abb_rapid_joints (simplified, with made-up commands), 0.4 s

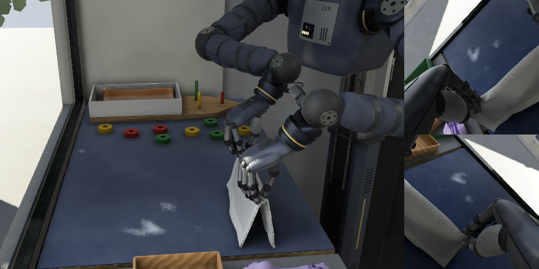R joints 70 -9 -89 84 34 -102 105, 484 147 1051, 1 2 -100, 96 -28 0, 1, tips 15 36 125, 23 51 126, 5 53 126, -12 47 122, -28 49 109. L joints 37 53 -32 93 73 -66 -19, 570 310 1050, -1 -1 -100, -78 62 0, 0, tips 15 -36 125, 22 -49 125, 3 -52 126, -12 -47 122, -28 -49 110. Torso joints 850. Base. Camera 1128 948 1544, -50 -77 -40, -84 55 1
T_ROB_R: MoveAbsJ [70.2,-9.1,-88.9,84.1,34.1,-102.2,104.5], v10, fine, tool0;
T_ROB_R: g_MoveTo 0.9;
T_ROB_R: Set_thumb [15.2,36.2,125.0];
T_ROB_R: Set_index [23.1,51.1,126.0];
T_ROB_R: Set_middle [5.1,53.0,125.8];
T_ROB_R: Set_ring [-12.2,47.5,122.0];
T_ROB_R: Set_little [-27.6,48.6,108.8];
T_ROB_L: MoveAbsJ [36.8,53.0,-31.8,92.6,73.2,-66.2,-18.5], v10, fine, tool0;
T_ROB_L: g_MoveTo 0.0;
T_ROB_L: Set_thumb [15.3,-36.3,124.9];
T_ROB_L: Set_index [21.7,-49.2,125.3];
T_ROB_L: Set_middle [3.4,-51.5,125.5];
T_ROB_L: Set_ring [-12.2,-46.7,121.7];
T_ROB_L: Set_little [-27.9,-49.2,109.6];
Set_torso [849.7];
Set_base [0.0,0.0,0.0];

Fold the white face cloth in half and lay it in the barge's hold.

T_ROB_R: MoveAbsJ [75.4,-10.3,-88.9,83.3,39.6,-103.7,106.9], v80, fine, tool0;
T_ROB_R: g_MoveTo 0.0;
T_ROB_R: Set_thumb [18.6,69.2,110.0];
T_ROB_R: Set_index [18.9,32.6,118.0];
T_ROB_R: Set_middle [5.0,44.8,121.6];
T_ROB_R: Set_ring [-12.2,48.1,121.9];
T_ROB_L: MoveAbsJ [41.3,52.2,-31.8,91.7,73.8,-70.2,-17.7], v100, fine, tool0;
T_ROB_L: Set_thumb [18.7,-68.2,110.1];
T_ROB_L: Set_index [19.1,-31.8,117.2];
T_ROB_L: Set_middle [4.4,-43.2,121.4];
T_ROB_L: Set_ring [-12.2,-47.4,121.7];
T_ROB_L: Set_little [-27.8,-49.2,109.6];
